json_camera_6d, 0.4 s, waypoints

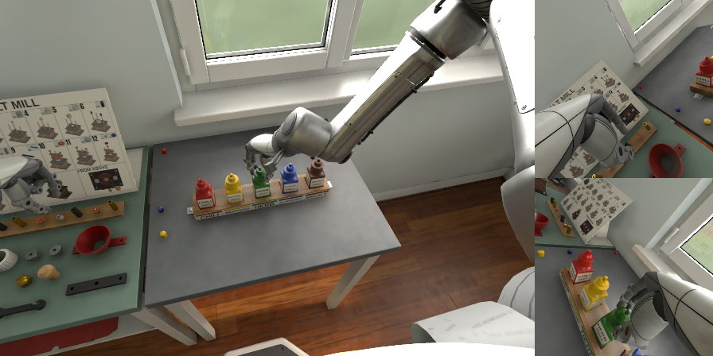R -19 -13 707, -2 63 77, -69 -57 45, 26, tips 15 29 134, 26 71 135, 7 71 135, -11 47 60. L -462 47 558, 0 63 78, 2 78 -63, 13, tips 15 -30 134, 17 -71 135, 7 -47 81, -11 -44 72. Base. Head -13 51. Camera 657, 0 -63 -78
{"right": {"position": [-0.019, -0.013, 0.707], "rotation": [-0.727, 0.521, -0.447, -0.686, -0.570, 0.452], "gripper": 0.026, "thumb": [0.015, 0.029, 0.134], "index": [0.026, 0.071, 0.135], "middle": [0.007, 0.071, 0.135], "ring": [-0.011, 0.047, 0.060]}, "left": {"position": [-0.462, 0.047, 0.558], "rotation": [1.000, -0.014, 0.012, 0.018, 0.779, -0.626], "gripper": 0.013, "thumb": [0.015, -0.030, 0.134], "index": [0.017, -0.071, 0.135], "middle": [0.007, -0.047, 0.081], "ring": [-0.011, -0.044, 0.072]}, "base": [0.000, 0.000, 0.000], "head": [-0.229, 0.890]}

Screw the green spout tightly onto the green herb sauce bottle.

{"right": {"position": [-0.015, -0.011, 0.710], "rotation": [-0.981, -0.154, 0.119, 0.195, -0.762, 0.618], "gripper": 0.012, "thumb": [0.013, 0.050, 0.128], "index": [0.024, 0.062, 0.133], "middle": [0.007, 0.062, 0.132], "ring": [-0.011, 0.046, 0.061]}, "left": {"position": [-0.461, 0.047, 0.558], "rotation": [1.000, -0.013, 0.012, 0.018, 0.780, -0.626], "gripper": 0.013, "thumb": [0.015, -0.030, 0.134], "index": [0.016, -0.071, 0.136], "middle": [0.007, -0.047, 0.081], "ring": [-0.011, -0.044, 0.072]}, "base": [0.000, 0.000, 0.000], "head": [-0.228, 0.890]}
